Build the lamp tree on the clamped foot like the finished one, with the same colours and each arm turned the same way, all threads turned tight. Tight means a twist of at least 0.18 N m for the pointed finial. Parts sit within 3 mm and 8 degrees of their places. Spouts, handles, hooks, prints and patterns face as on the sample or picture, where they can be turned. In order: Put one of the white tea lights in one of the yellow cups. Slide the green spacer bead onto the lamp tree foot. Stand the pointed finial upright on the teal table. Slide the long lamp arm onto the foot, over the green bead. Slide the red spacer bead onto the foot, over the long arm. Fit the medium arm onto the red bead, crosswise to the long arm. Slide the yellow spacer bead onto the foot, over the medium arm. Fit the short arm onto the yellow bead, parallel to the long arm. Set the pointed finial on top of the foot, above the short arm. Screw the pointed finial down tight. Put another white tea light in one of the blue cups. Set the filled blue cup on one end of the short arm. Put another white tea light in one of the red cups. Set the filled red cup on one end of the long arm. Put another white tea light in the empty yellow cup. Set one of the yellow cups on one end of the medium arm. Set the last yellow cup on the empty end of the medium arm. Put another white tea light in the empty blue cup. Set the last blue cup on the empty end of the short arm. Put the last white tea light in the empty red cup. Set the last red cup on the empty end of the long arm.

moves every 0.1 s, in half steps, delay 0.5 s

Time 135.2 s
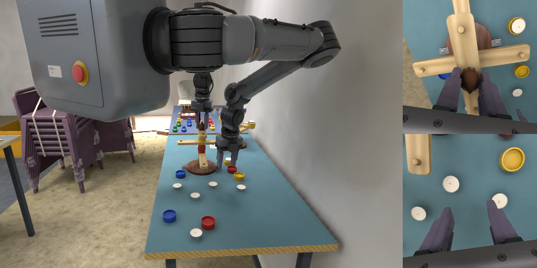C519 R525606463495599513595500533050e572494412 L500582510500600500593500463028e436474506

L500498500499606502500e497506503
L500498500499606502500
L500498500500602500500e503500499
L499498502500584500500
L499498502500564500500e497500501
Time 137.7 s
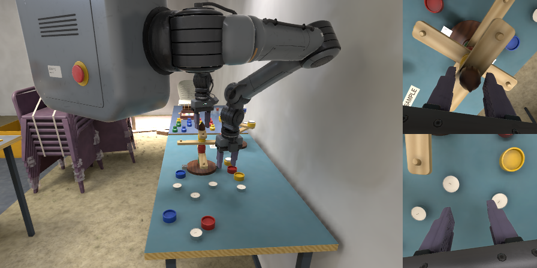C519 R525606463495599513595500533050e572494412 L500582510500600500410500456042e436472505

hold
L500502500
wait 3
L493494515
L484488529
L474486536500496500500e469498517
L462488532500490500511e455510528
L450498505498480499500
L440508476496470499500
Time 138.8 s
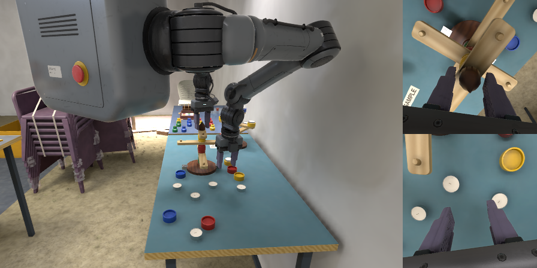C519 R525606463495599513595500533050e572494412 L500582511500600500410500456042e436473505

L439514461497466497500
L440516458499464497500
L447516457499464497500
L451520457496466499500
L458524455496466499500
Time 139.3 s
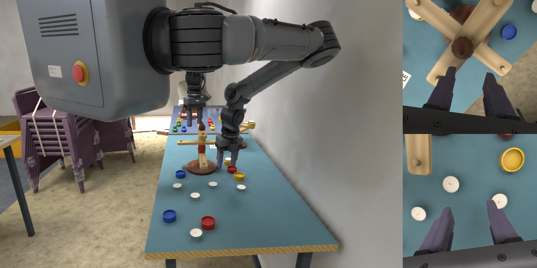C519 R525606463495599513595500533050e572494412 L490580516501600499416500446042e426473511

L465528453499464497500
L473532453499464497500
L480536451497466497500
L489540450499466496500e505532504
L495544450499466496500e519534500
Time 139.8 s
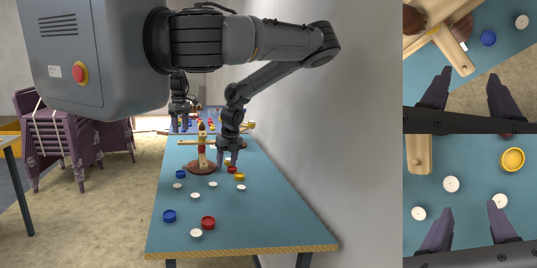C519 R525606463495599513595500533050e572494412 L475585504504600497439500421053e411476517

L501548450499466497500
L506550449499464497500
L508550448499464496500
L510552449499466496500
L512552449499466496500
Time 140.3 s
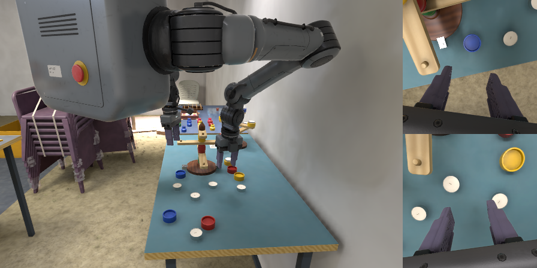C519 R525606463495599513595500533050e572494412 L469595490508600498469501405053e407485519

L512552449501466496500
L510550449501466496500
L510546451501468496500
L508536463501474498500
L505524477501484498500
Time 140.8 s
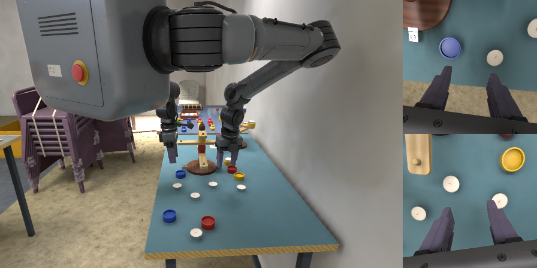C519 R525606463495599513595500533050e572494413 L471609476511599500502500400053e415498518

L503512490501492498500
hold
hold
L501516503
L503534503
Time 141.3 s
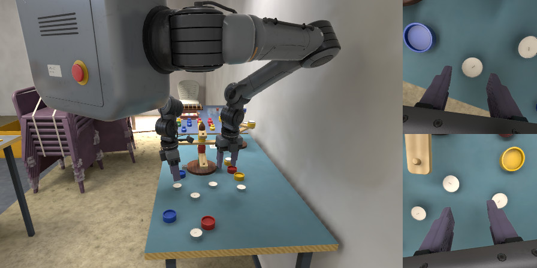C519 R525606463495599513595500533050e572494413 L474621464513599504531500405053e425513512

L504540501
L506536502500500500481e509518490
L504524501
L502512501
hold
